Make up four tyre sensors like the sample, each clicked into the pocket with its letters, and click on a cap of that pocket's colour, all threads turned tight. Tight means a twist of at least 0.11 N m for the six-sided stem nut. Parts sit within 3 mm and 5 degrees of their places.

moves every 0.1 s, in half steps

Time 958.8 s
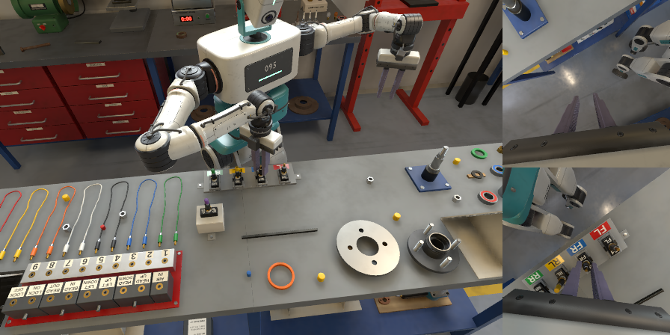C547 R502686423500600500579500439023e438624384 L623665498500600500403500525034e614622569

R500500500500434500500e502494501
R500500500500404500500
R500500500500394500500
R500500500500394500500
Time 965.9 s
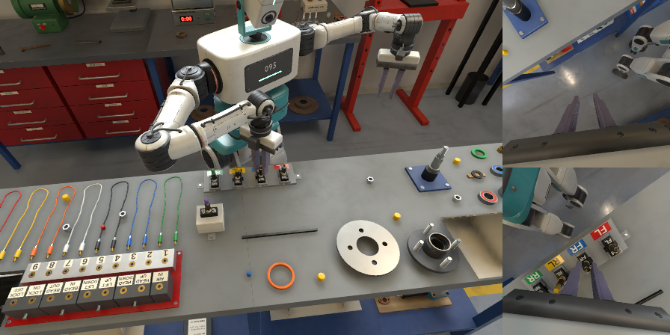C547 R503686423500600500581500442023e438623384 L623665498500600500403500525034e614622569

R498500499500416500500
R498500499500398500500
R500500500502394501500e500498500
R502500501502394501500
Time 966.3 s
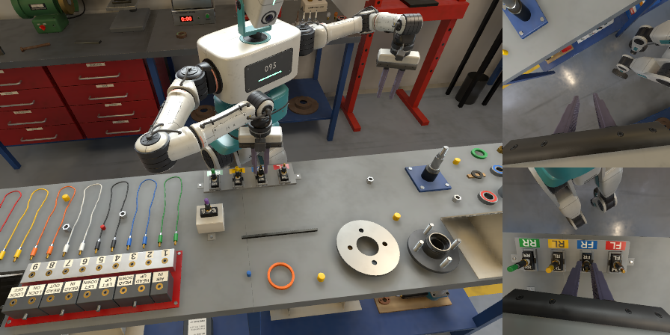C547 R502686423500600500600500509023e438624384 L623665498500600500403500525034e614622569

R503500500500394500500
R500500500500394500500
R500500500500394500500
R500500500500394500500
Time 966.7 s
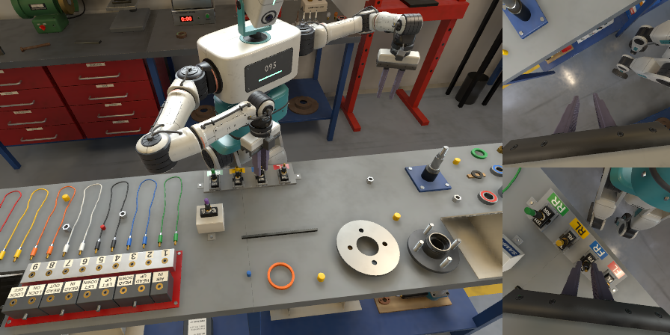C547 R503686423500600500563500578023e438625384 L623665498500600500403500525034e614622569

R498500499500394500500e502498501
R498500499500394500500
R500500500500396500500
R500500500500396500500
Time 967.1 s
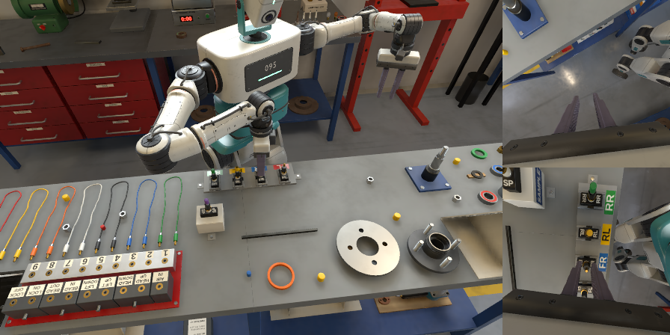C547 R502686423500600500487500599023e438626384 L623665498500600500403500525034e614622569

R500500500500394500500
R500500500500394500500e498498499
R500500500500394500500
R500500500500394500500
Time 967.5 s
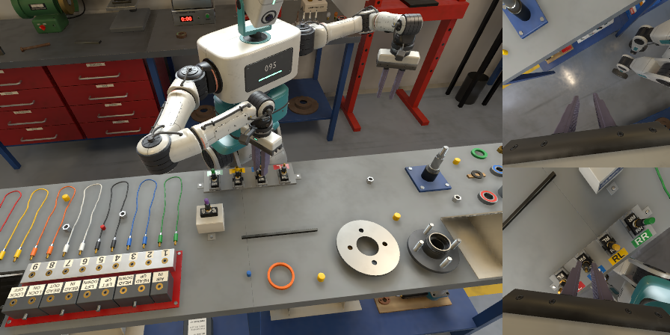C547 R502686422499600500420500560023e439626384 L623665498500600500403500525034e614622569

R500500500501394498500
R500500500501394498500
R500500500498394499500e500500500
R500500500498394499500
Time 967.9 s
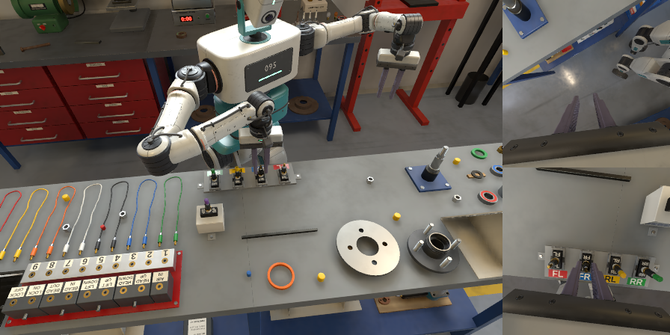C547 R502686423500600500401500483023e438627384 L623665498500600500403500525034e614622569

R500500500500394500500
R500500500500394500500
R500500500500394500500e500500500
R500500500500394500500
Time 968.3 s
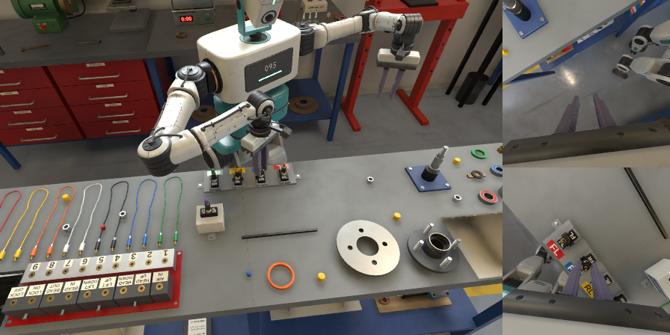C547 R502686423500600500436500423023e438628384 L623665498500600500403500525034e614622569

R500500500500402500500
R500500500500440500500
R500500500500480500500
hold
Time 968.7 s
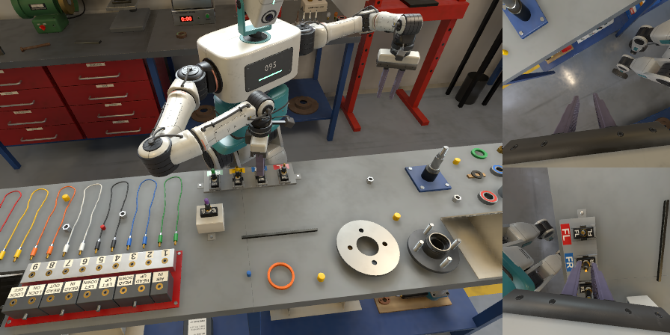C547 R502686423500600500488500401023e439628384 L623665498500600500403500525034e614622569

R500500500500500500477
hold
hold
hold
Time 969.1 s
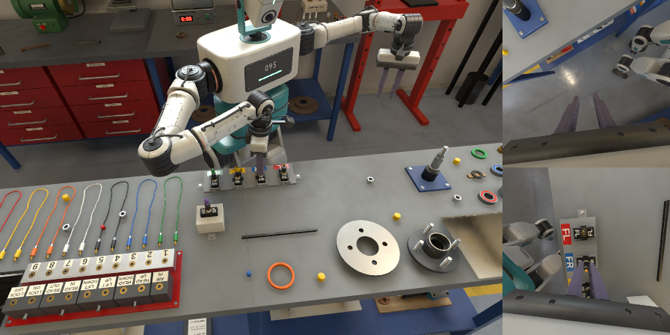C547 R502686423500600500488500401013e439628384 L623665498500600500403500525034e614622569

hold
hold
R500500500500508500500
R500500500500544500500
R501500498500584500500e500492500
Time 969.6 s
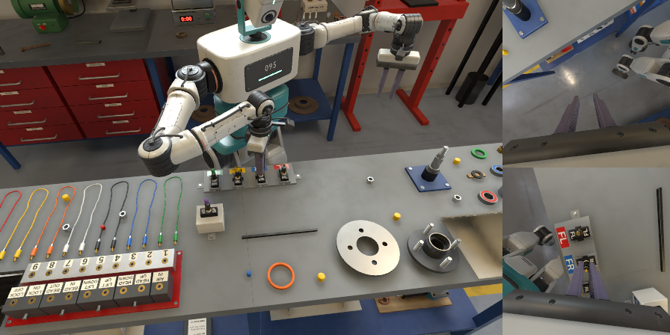C547 R502686423500600500465500406013e439628384 L623665498500600500403500525034e614622569

R501500498500602500500
R501500498500606500500
R501500498500606500500
R501500498500606500500
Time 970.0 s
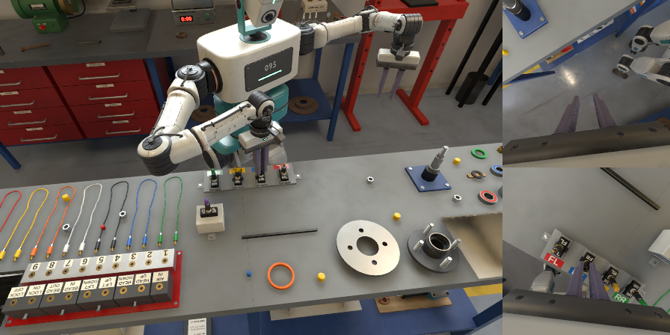C547 R502686423500600500413500451013e439627384 L623665498500600500403500525034e614622569

R501500498498606499500e500492500
R501500498498606499500
R501500498500606500500
R500500497500606500500
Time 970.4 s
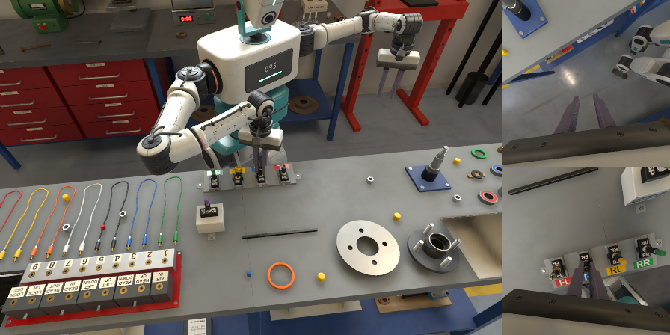C547 R503686423500600500408500538013e438627384 L623665498500600500403500525034e614622569

R498500499500606500500
R498500499499606502500
R498500499499606502500e503490500
R498500499500606500500
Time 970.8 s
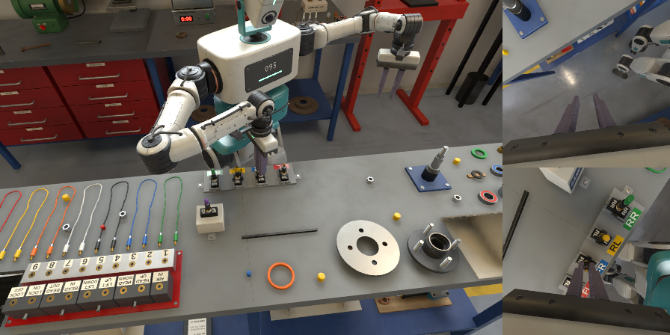C547 R503686423500600500464500593013e438626384 L623665498500600500403500525034e614622569

R498500499500606500500
R498500499499606502500
R498500499499606502500
R498500499500606500500e502494501
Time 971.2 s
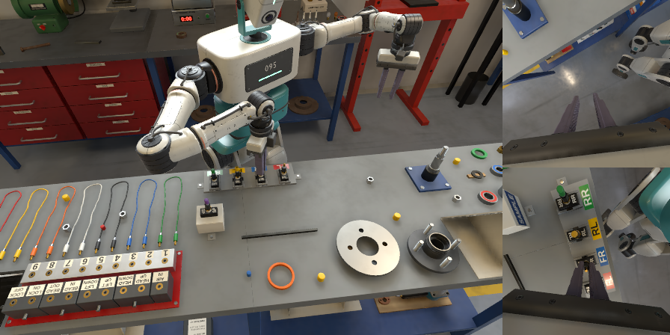C547 R503686423500600500542500591013e438626384 L623665498500600500403500525034e614622569

R498500499500606500500
R500500500500606500500
R500500500500606500500
R500500500500606500500e501494498
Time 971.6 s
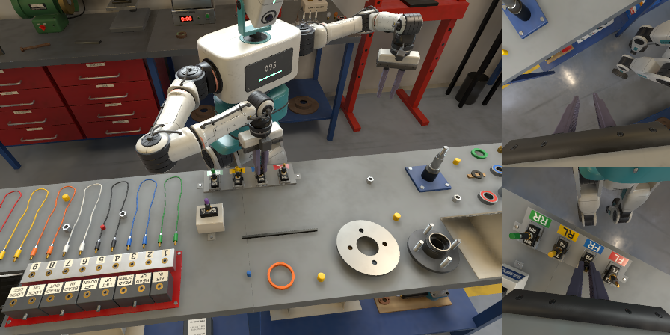C547 R503686423500600500595500532013e438625384 L623665498500600500403500525034e614622569

R500500500500604500500
R500500500500604500500
R500500500500606500500
R500500500500600500500e502494501
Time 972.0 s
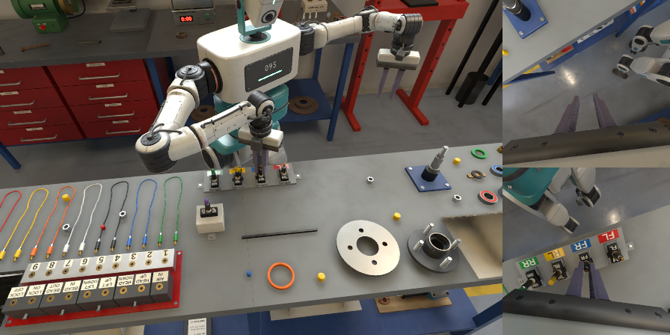C547 R502686423500600500589500455013e438624384 L623665498500600500403500525034e614622569

R500500500500562500500
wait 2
R500500500500500500500
R500500500500500500510
hold
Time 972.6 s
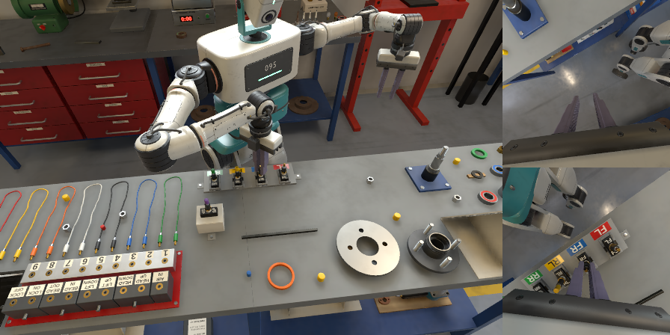C547 R502686423500600500580500440013e438624384 L623665498500600500403500525034e614622569

hold
hold
R500500500500494500500
R500500500500456500500
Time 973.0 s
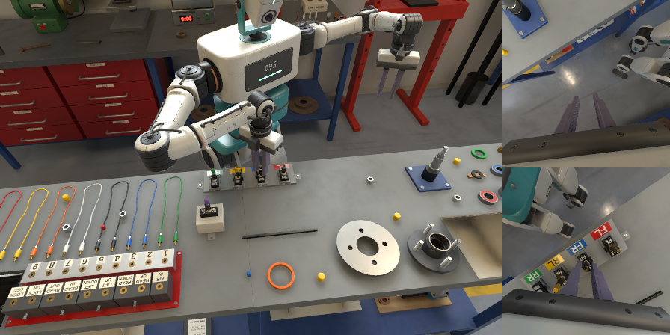C547 R503686423500600500584500445023e438624384 L623665498500600500403500525034e614622569

R500500500500414500500
R500500500500398500500
R500500500500396500500e501500498
R500500500500394500500
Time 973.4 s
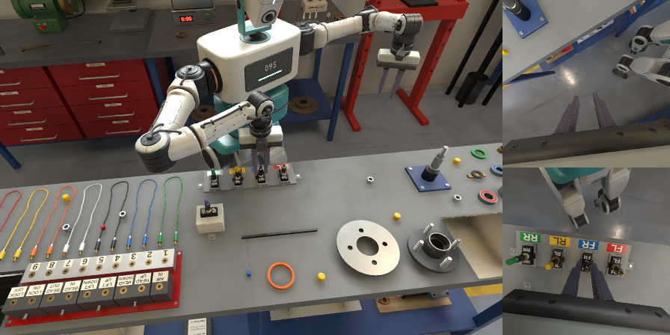C547 R502686423500600500598500518023e438624384 L623665498500600500403500525034e614622569

R500500500500394500500
R500500500500394500500
R500500500500394500500
R500500500499394502500e504496498
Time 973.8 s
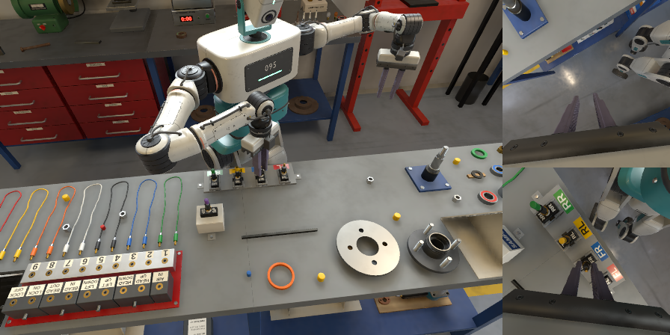C547 R502686423500600500555500584023e438626384 L623665498500600500403500525034e614622569

R500500500499394502500
R500500500500394500500
R500500500500394500500
R500500500500394500500
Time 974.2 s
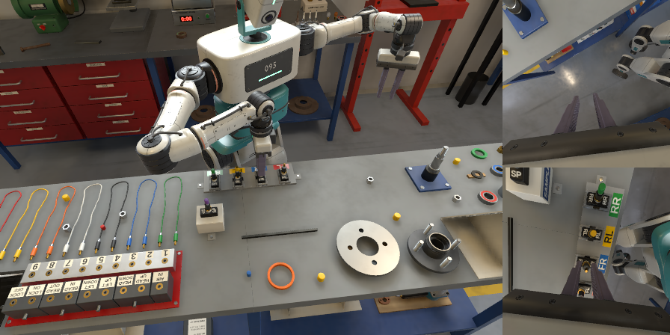C547 R502686423500600500477500597023e438626384 L623665498500600500403500525034e614622569

R500500500500394500500
R500500500500394500500e500498500
R500500500500394500500
R500500500500394500500
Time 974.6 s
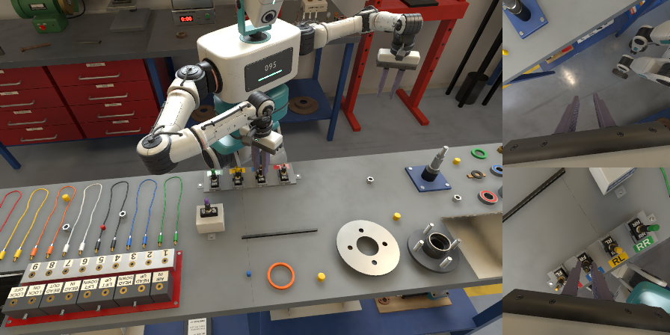C547 R503686423500600500414500551023e438626384 L623665498500600500403500525034e614622569

R500500500500394500500
R500500500500394500500
R500500500500394500500e498500499
R500500500500396500500
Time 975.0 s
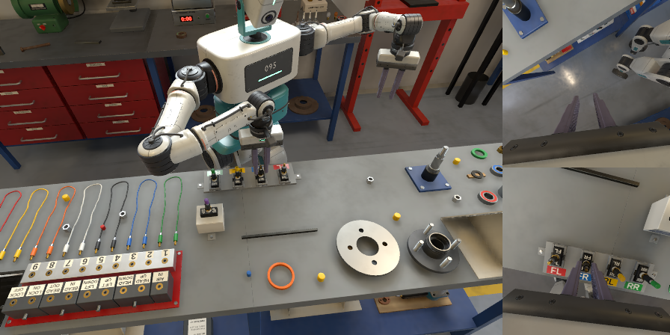C547 R503686423500600500404500473023e439627384 L623665498500600500403500525034e614622569

R500500500500396500500
R500500500500394500500e500500500
R500500500501394498500
R500500500501394498500
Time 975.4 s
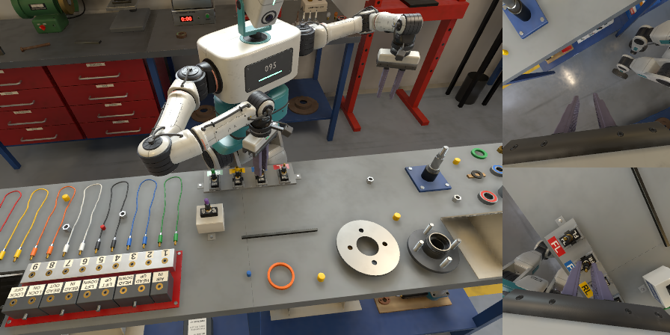C547 R503686423500600500452500412023e439627384 L623665498500600500403500525034e614622569

R500500500500402500500
R500500500500438500500
R500500500500478500500
hold
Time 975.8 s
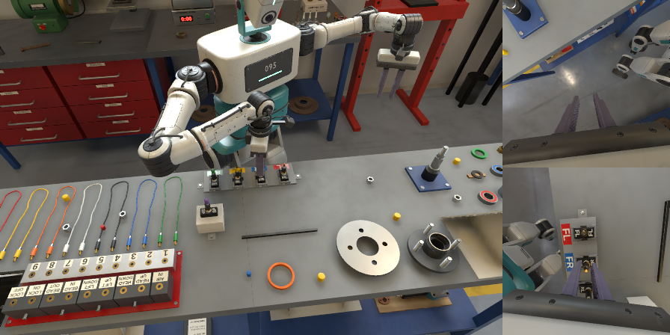C547 R502686423500600500488500401023e439628384 L623665498500600500403500525034e614622569

R500500500500500500477
hold
hold
hold
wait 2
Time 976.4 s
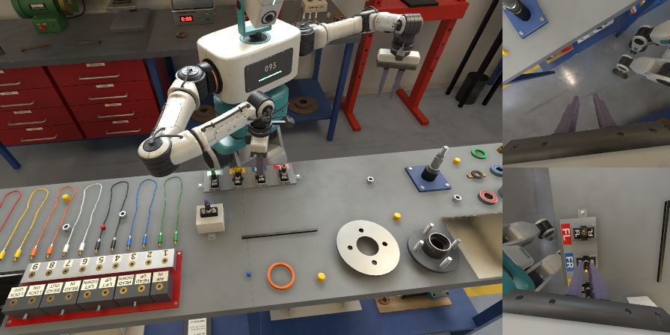C547 R502686423500600500488500401013e439628384 L623665498500600500403500525034e614622569

R500500500500508500500
R500500500500546500500e500494500
R500500500500584500500
R500500500500600500500
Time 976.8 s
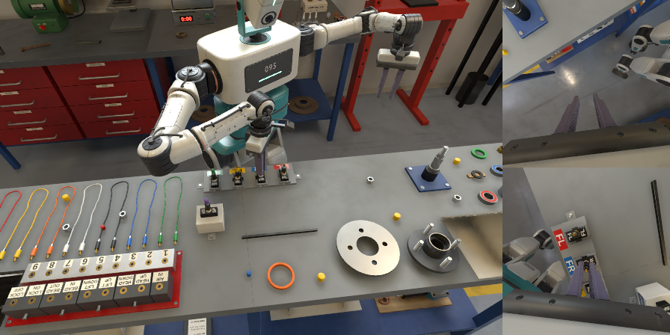C547 R502686423500600500465500406013e438628384 L623665498500600500403500525034e614622569

R500500500500604500500
R500500500500604500500
R500500500500604500500e502492501
R500500500500604500500
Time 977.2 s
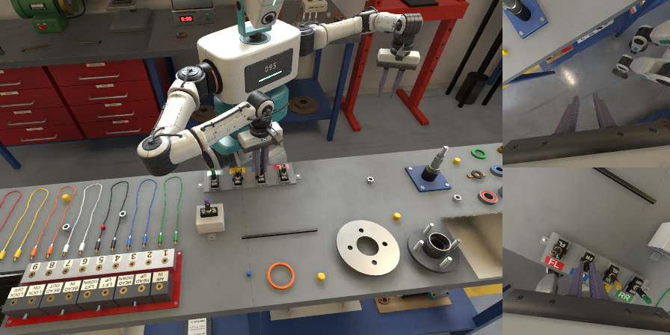C547 R503686423500600500405500467013e438627384 L623665498500600500403500525034e614622569

R500500500500606500500
R500500500500606500500
R500500500500604500500
R500500500500604500500e498492499
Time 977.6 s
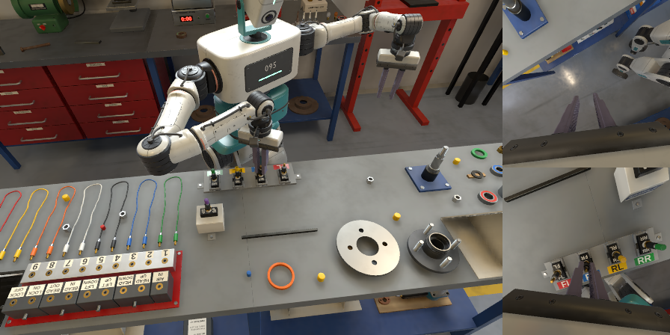C547 R503686423501600500411500545013e438627384 L623665498500600500403500525034e614622569

R500500500500604500500
R500500500502604501500
R500500500502604501500
R500500500500604500500
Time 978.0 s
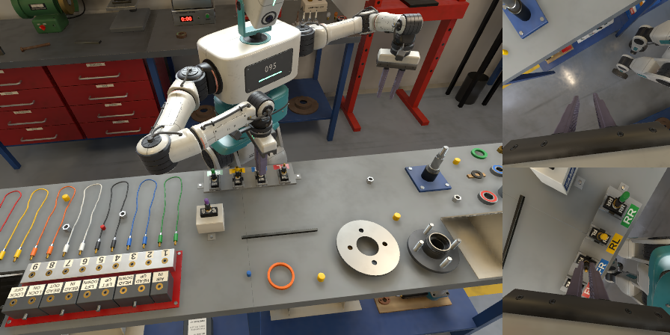C547 R503686423500600500469500595013e438626384 L623665498500600500403500525034e614622569

R500500500500604500500
R500500500500606500500e500492500
R500500500500606500500
R500500500500604500500
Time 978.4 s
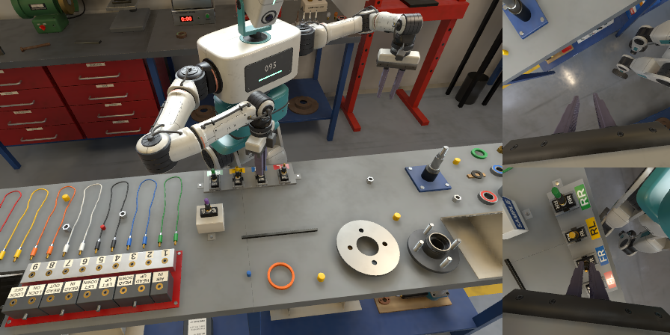C547 R503686423500600500547500588013e438625384 L623665498500600500403500525034e614622569

R500500500500604500500
R500500500500604500500
R500500500500604500500e498496499
R500500500500606500500
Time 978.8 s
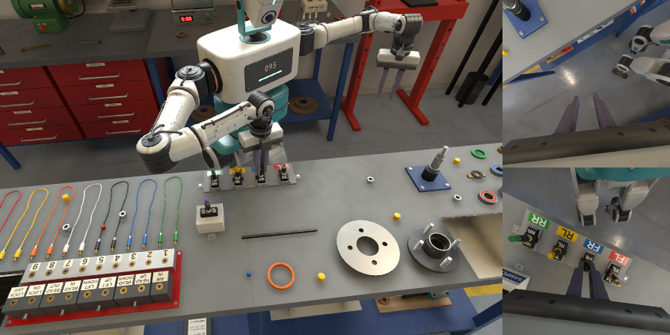C547 R503686423500600500596500529013e439625384 L623665498500600500403500525034e614622569

R500500500500606500500
R500500500500606500500e497494500
R500500500500598500500
R500500500500562500500
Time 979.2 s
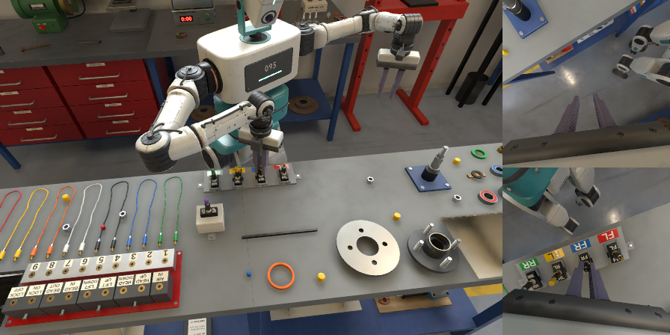C547 R503686423500600500589500455014e438624384 L623665498500600500403500525034e614622569

R500500500500524500500
hold
hold
R500500500500502500511
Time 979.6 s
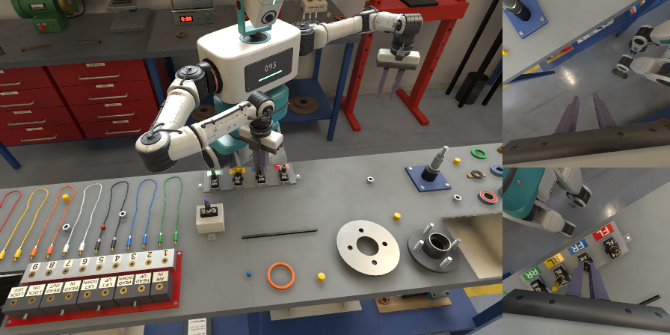C547 R503686423500600500584500446014e438624384 L623665498500600500403500525034e614622569

hold
hold
hold
R500496500
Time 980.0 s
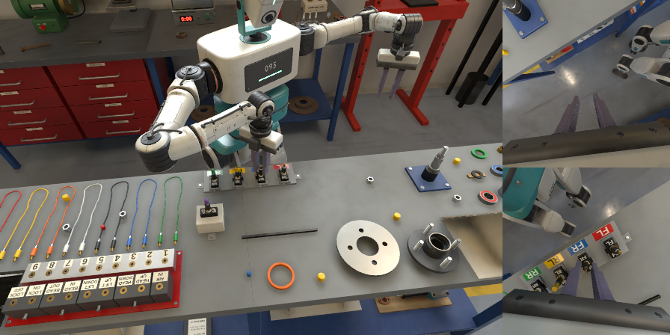C547 R502686423500600500584500446025e438624384 L623665498500600500403500525034e614622569

R498476499500498500500
R495452493500496500504
R479438475500492500500
R460438455500486500500
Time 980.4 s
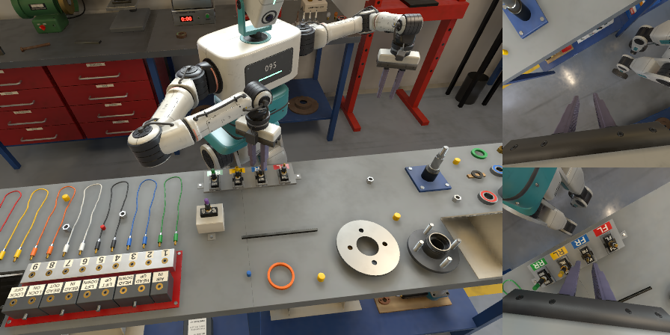C547 R501677420500600500586500449029e435620385 L623665498500600500403500525034e614622569

R441462437500486500500
R431490426500486500500
R426504423499486502500
R426504423499486502500
